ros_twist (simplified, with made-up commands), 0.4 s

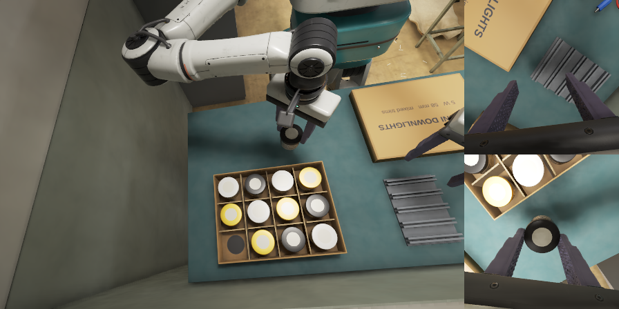R 357 -175 928, -1 1 -100, -61 -79 0, 56. L 474 109 928, 0 0 -100, 70 71 0, 80. Base. Camera 609 -265 1425, -38 -12 -92, 3 99 -14

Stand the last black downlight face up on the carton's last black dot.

right_twist: {linear: {x: 0.225, y: -0.145, z: -0.001}, angular: {x: 0.00, y: 0.00, z: -0.06}}
right_gripper: {position: 0.047}
left_twist: {linear: {x: 0.000, y: 0.000, z: 0.000}, angular: {x: 0.00, y: 0.00, z: 0.00}}
left_gripper: {position: 0.080}
cmd_vel: {linear: {x: 0.000, y: 0.000}, angular: {z: 0.000}}
